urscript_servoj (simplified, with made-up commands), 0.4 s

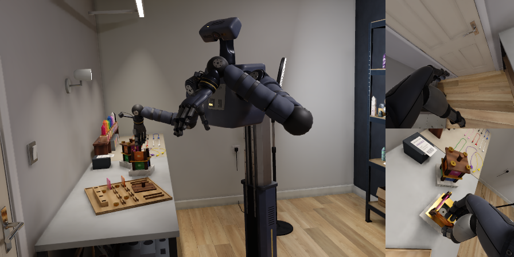R joints -24 44 55 89 24 -98 75, 212 -727 202, 16 18 -97, -45 -86 -24, 19, tips 15 27 124, 21 62 125, 4 62 125, -13 68 122, -28 70 110. L joints 41 63 -13 129 64 -100 40, 456 320 436, 0 0 -100, -100 0 0, 96, tips 15 12 123, 21 -106 124, 4 -106 125, -13 -107 122, -28 -104 102. Torso joints 909. Base. Camera 1071 1307 625, -52 -84 -16, -84 54 -6
right: servoj([-0.4177, 0.7682, 0.9685, 1.5615, 0.4191, -1.7157, 1.3158])
right: rq_move(203)
right: set_thumb([0.015, 0.027, 0.124])
right: set_index([0.021, 0.062, 0.125])
right: set_middle([0.004, 0.062, 0.125])
right: set_ring([-0.013, 0.068, 0.122])
right: set_little([-0.028, 0.070, 0.110])
left: servoj([0.7076, 1.1074, -0.2225, 2.2451, 1.1148, -1.7480, 0.7010])
left: rq_move(0)
left: set_thumb([0.015, 0.012, 0.123])
left: set_index([0.021, -0.106, 0.124])
left: set_middle([0.004, -0.106, 0.125])
left: set_ring([-0.013, -0.107, 0.122])
left: set_little([-0.028, -0.104, 0.102])
set_torso([0.909])
set_base([0.000, 0.000, 0.0000])

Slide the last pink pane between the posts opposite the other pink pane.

right: servoj([-0.4274, 0.8069, 0.8310, 1.6110, 0.5194, -1.5885, 1.1103])
left: servoj([0.7087, 1.1076, -0.2218, 2.2460, 1.1160, -1.7493, 0.7018])
set_base([0.000, 0.000, 0.0001])
